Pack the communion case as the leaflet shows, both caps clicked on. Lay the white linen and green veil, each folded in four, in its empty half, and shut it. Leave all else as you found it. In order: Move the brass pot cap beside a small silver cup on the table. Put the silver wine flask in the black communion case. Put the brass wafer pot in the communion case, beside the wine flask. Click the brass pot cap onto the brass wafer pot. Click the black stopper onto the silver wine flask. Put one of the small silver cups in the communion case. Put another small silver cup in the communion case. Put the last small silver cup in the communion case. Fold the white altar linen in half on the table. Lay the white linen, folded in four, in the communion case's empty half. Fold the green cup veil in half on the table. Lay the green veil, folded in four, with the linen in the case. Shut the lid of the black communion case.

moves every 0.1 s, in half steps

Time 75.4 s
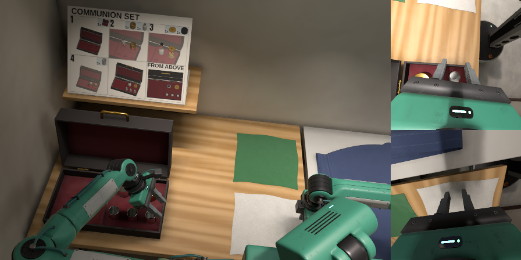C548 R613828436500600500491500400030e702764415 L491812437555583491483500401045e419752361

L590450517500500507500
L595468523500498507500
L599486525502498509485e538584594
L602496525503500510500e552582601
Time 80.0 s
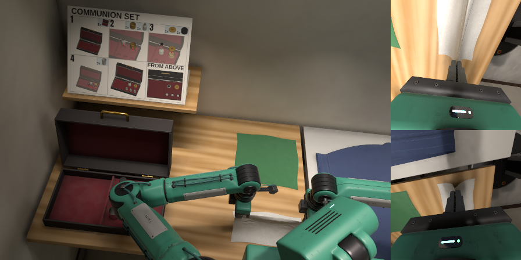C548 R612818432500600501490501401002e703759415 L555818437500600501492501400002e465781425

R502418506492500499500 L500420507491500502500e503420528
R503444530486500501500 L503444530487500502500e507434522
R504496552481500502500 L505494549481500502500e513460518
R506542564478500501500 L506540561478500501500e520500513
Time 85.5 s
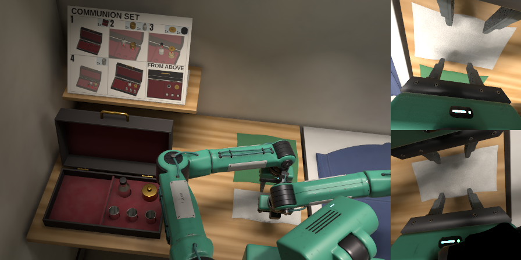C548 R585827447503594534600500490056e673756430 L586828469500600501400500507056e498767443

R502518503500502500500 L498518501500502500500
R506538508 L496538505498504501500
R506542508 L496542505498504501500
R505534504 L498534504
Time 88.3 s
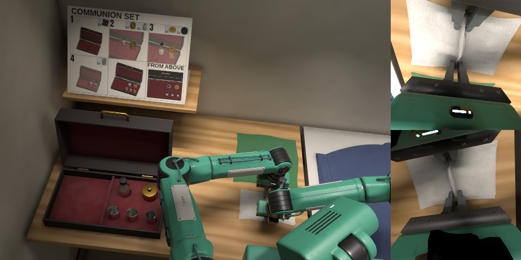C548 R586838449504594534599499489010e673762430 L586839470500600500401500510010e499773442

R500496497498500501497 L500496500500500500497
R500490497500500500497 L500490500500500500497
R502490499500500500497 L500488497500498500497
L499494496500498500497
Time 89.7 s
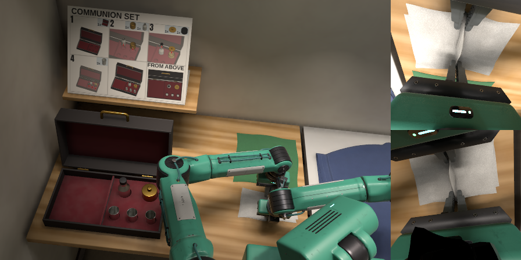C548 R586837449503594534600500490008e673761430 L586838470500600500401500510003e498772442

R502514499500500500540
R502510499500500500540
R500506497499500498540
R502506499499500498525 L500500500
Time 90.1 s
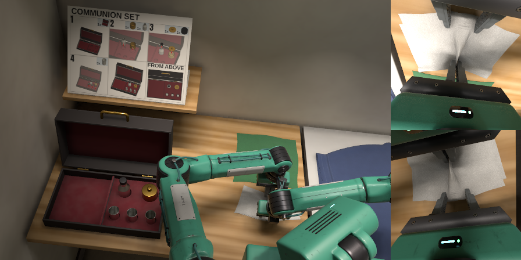C548 R586838449503594534600500490053e673762430 L586838470500600500401500510003e498772442

R502506499
R503506498500502500500
R503504498
R503494498500500500500
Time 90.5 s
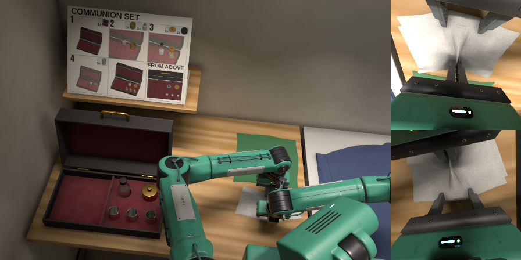C548 R586838449504594534599500490059e673762430 L586838470500600500401500510003e498772442

R503484498
R502480499
R499482498500500500503
R499488498
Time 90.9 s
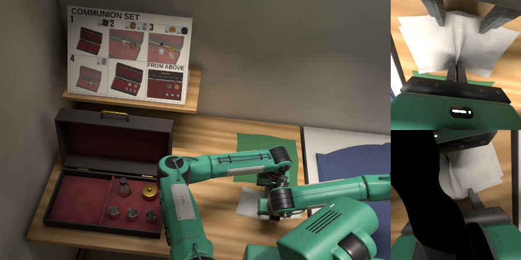C548 R586835449504594534599500490061e673760430 L586838471500600500401500510003e498772442

R499496498
R502508499
R500516497
R500518497
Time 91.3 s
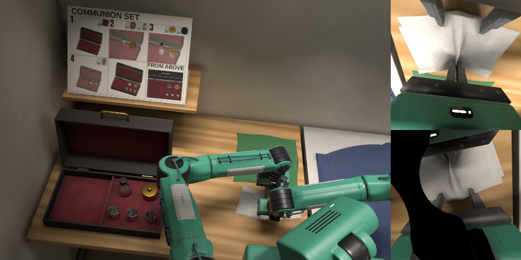C548 R586837449504594534599500490063e673761430 L586838471500600500401500510003e498772442

R499516498
R499510498
hold
R502504499500500500493
hold
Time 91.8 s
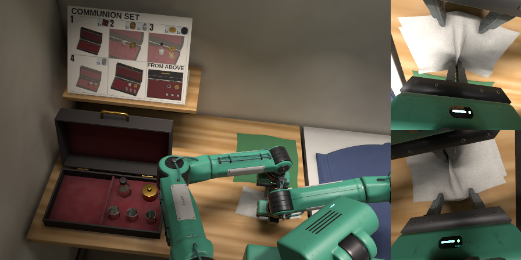C548 R586838449504594534599500490063e673762430 L586838470500600500401500510003e498772442

R500506497500500500493
hold
hold
R502504499500500500493
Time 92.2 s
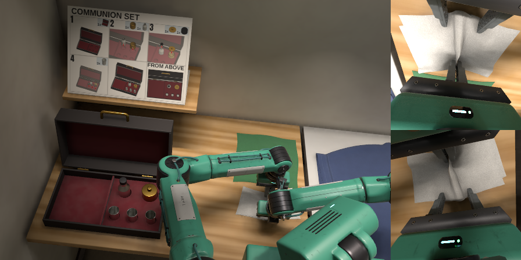C548 R586838449504594535599500490057e673762430 L586838470500600500401500510003e498772442

hold
R502506499500500500493
hold
R502504499500500500493
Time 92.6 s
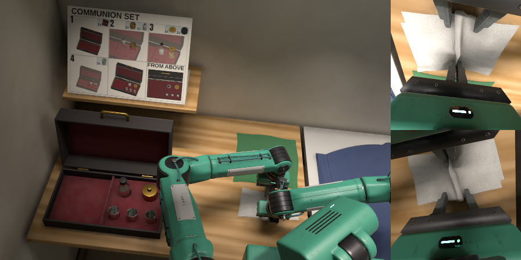C548 R586838449504594535599500490043e673762430 L586838470500600500401500510003e498772442

hold
R502506499498500501493
hold
R500504497499500498493
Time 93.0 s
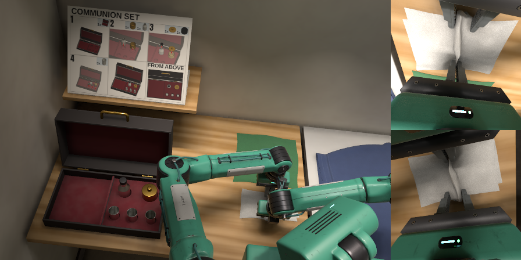C548 R586838449503594534600500490030e673762430 L586838470500600500401500510003e498772442

hold
R502506499500500500493
hold
R502504499500500500493
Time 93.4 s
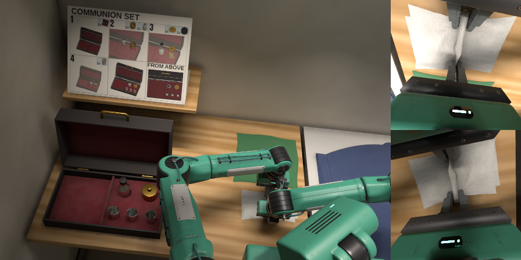C548 R586838449503594534600500490017e673762430 L586838470500600500401500510003e498772442

hold
R500506497500502500496
hold
R502506496499500498497
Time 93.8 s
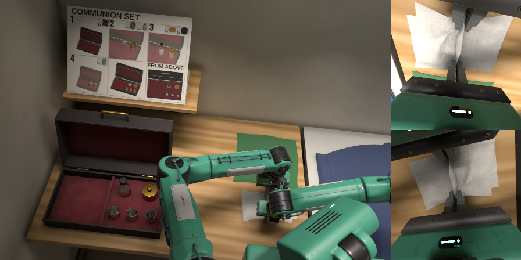C548 R586838449503594535599500489007e673762430 L586838470500600500401500510003e498772442

hold
hold
R502500496
R502494496500500500497
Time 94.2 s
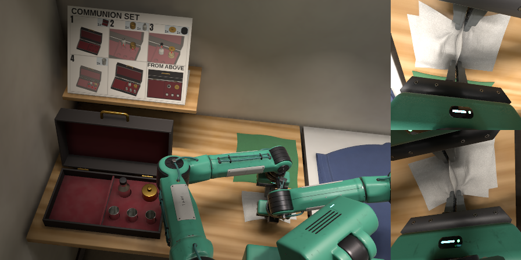C548 R586838449504594535599500489004e673762430 L586838470500600500401500510003e498772442

R500490497
hold
hold
hold
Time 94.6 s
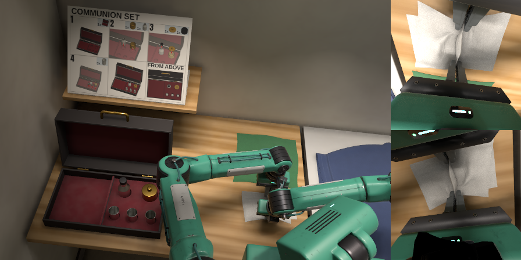C548 R586837450504594535599500489004e673761430 L586838470500600500401500510003e498772442

R500472497 L500472500
R500444497 L499444498
R500420497 L500420497503500500500
R500408497 L500406497e499448508
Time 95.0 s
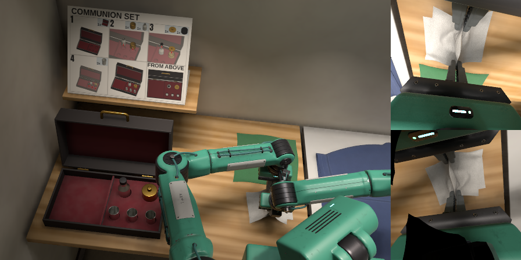C548 R586827450504594535599500489004e674755430 L586828470500600500401500510003e497768443

R502400499503500500500 L500398497503500500500
R500400500504498499500 L500398497504500499500
R496400501504496499500 L493400498504498499500
R487404502506494498500 L482402499506496501500
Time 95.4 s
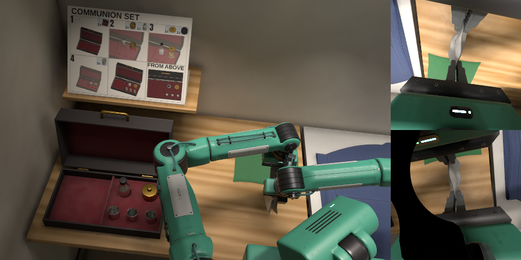C548 R585803450503593537600500491004e675743430 L585804470501600504400500509003e496756444

R474410505506490498500 L466410501506490501500
R460418507507484500500e487474502 L448418504507482500500e459456489
R452432509507478500500e472464503 L435430507507478500500e447462480
R447444510507476500500 L432444506506476501500e448474481
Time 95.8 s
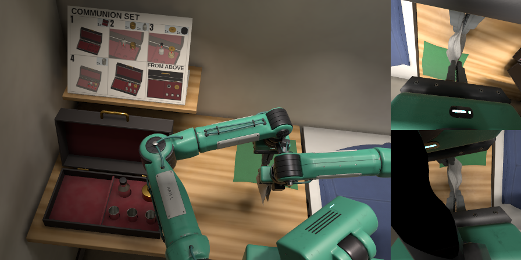C548 R577786452498591542600500505004e671733430 L573787472500600509400500496003e487747441

R453458508506480501500 L442460503503480500500e461482485
R468476504504484502500 L458476501503486500500
R484486502 L478486501501492502500
hold
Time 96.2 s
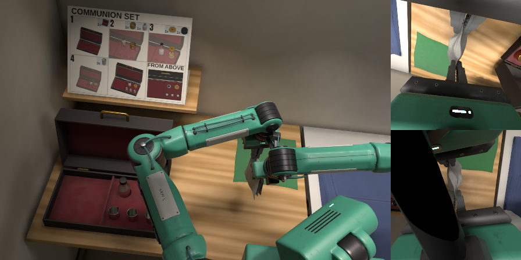C548 R570782453494590544599500514004e666729430 L565782472499599510401501486003e479744438

hold
R503500498
hold
hold
hold
